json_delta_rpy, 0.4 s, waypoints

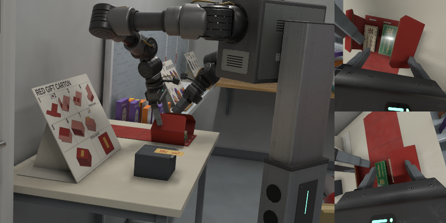R 470 39 103, 29 55 -78, 58 -75 -31, 79. L 418 155 102, -5 -35 -94, -59 77 -26, 106. Base. Camera -1063 1398 506, 75 -64 -20, -64 -77 7

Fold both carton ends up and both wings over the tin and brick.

{"right": {"position": {"x": -20.3, "y": 19.4, "z": -6.0}, "rotation": {"roll": 11.0, "pitch": -8.2, "yaw": -5.6}, "grip": 0.67}, "left": {"position": {"x": 21.1, "y": -27.8, "z": -6.0}, "rotation": {"roll": -1.5, "pitch": 0.3, "yaw": -0.5}}, "base": {"forward": 0.2, "left": 0.0, "turn_left": 0.0}}
